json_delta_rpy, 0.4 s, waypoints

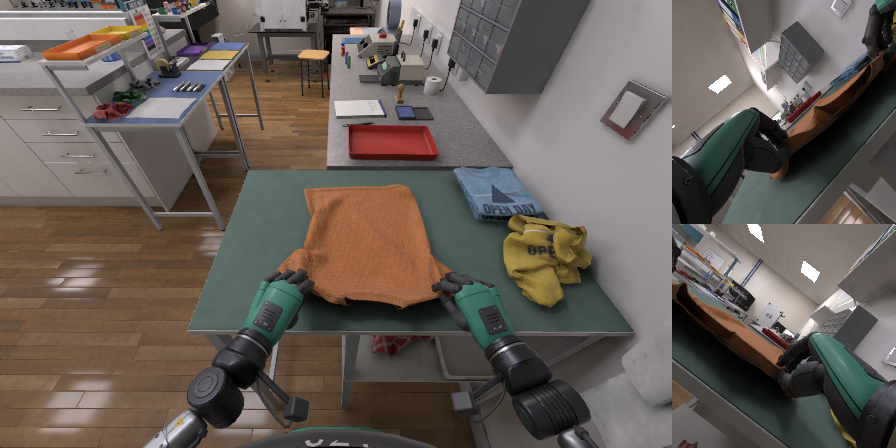R 361 -208 944, 68 17 -71, 69 18 70, 0, tips 15 45 122, 23 57 126, 5 55 125, -12 50 122, -28 52 109. L 362 62 948, 68 -23 -70, -61 35 -71, 0, tips 17 -46 121, 20 -60 126, 5 -57 125, -12 -53 121, -28 -55 109. Base. Head 0 45. Camera 92 0 1425, 69 0 -72, 0 -100 0

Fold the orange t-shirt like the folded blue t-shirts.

{"right": {"position": {"x": -4.3, "y": 0.9, "z": -3.9}, "rotation": {"roll": 0.0, "pitch": 0.1, "yaw": -0.4}, "thumb": {"thumb_x": 3.0, "thumb_y": 19.1, "thumb_z": -9.2}, "index": {"index_x": -3.1, "index_y": -14.5, "index_z": -6.6}, "middle": {"middle_x": -0.4, "middle_y": -5.2, "middle_z": -2.4}, "ring": {"ring_x": 0.0, "ring_y": -0.1, "ring_z": 0.0}, "little": {"little_x": 0.1, "little_y": 0.9, "little_z": 0.0}}, "left": {"position": {"x": -4.5, "y": 0.8, "z": -3.9}, "rotation": {"roll": -0.1, "pitch": 0.1, "yaw": 0.0}, "thumb": {"thumb_x": 1.1, "thumb_y": -15.1, "thumb_z": -7.6}, "index": {"index_x": 0.2, "index_y": 15.0, "index_z": -6.0}, "middle": {"middle_x": 0.2, "middle_y": 5.1, "middle_z": -2.4}, "ring": {"ring_x": 0.0, "ring_y": -0.9, "ring_z": 0.0}}, "base": {"forward": 0.2, "left": -0.1, "turn_left": 0.0}, "head": {"pan": 0.0, "tilt": -0.1}}
